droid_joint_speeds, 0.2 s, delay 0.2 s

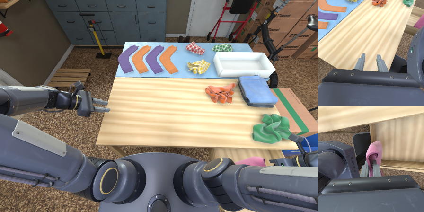R joints 51 -12 -23 126 -5 65 -72, 107 -395 981, 0 34 -94, 0 -94 -34, 10. L joints -8 8 -48 120 40 61 -129, 362 271 1009, 30 -64 -71, -90 -43 0, 34. Torso joints 527. Base. Camera 40 2 1527, 54 2 -84, 3 -100 0

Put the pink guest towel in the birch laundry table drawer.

[0.02, 0.36, -0.13, 0.15, 0.16, -0.48, -0.24, 0.95, 0.00, 0.00, 0.00, 0.00, 0.00, 0.00, 0.00, 0.69, 0.000, 0.000, 0.000, 0.00]
